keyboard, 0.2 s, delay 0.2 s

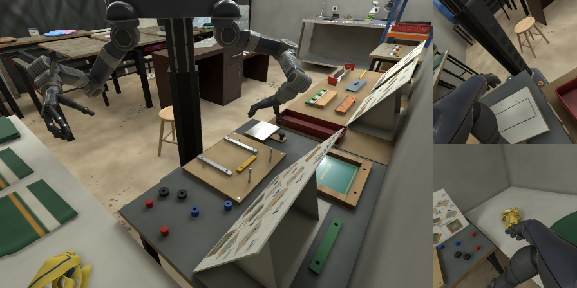R -435 340 614, 75 64 -13, -18 0 -98, 96, tips 15 -12 123, 21 106 124, 4 106 125, -13 107 122, -28 104 102. L 224 498 897, 1 100 2, 80 0 -60, 96, tips 15 26 114, 21 -120 115, 4 -120 116, -13 -121 113, -29 -117 92. Base. Camera 561, -1 58 82, 100 1 0

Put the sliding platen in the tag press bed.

L> f4 w1
